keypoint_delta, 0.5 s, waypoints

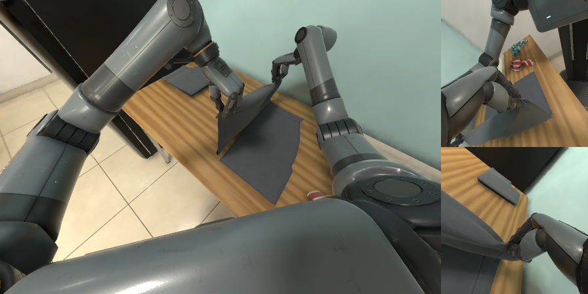R 266 429 647, 0 100 0, -62 0 78, 0, tips 16 35 124, 24 51 125, 6 52 126, -13 48 121. L 12 312 317, 0 100 0, -87 0 49, 0, tips 15 -37 124, 24 -50 125, 6 -51 125, -13 -48 121. Base. Head -12 58. Camera 1388, 0 85 53, 100 0 0

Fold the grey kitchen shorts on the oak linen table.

R500500500498500503503500496t507543477i498474486m500485492r500500499 L500500500t508458477i498525487m500513493r500499500 B500500500
